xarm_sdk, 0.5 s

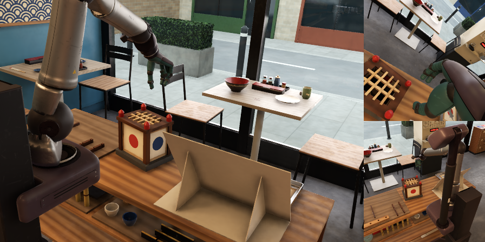R 551 20 1192, 0 0 -100, 100 -7 0, 50, tips 15 14 124, 24 79 125, 7 79 125, -10 40 66, -22 39 60. Base. Camera -459 -744 1580, 77 50 -39, 56 -83 5
arm.set_servo_cartesian([551.0, 20.1, 1191.9, 180.0, 0.2, 85.9])
arm.set_gripper_position(446)
arm.move_thumb(15.1, 14.0, 124.3)
arm.move_index(23.6, 79.2, 125.4)
arm.move_middle(6.6, 79.5, 125.1)
arm.move_ring(-10.1, 40.5, 65.9)
arm.move_little(-21.6, 39.2, 59.7)
base.move(0.0, 0.0, 0.0)

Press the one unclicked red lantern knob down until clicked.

finish()
